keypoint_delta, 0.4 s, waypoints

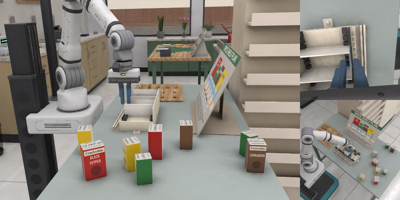R -99 321 1026, 0 100 -1, -99 0 11, 13. Base. Camera 418, -1 30 95, 100 2 0

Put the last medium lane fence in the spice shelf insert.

R516467567505499500495499501
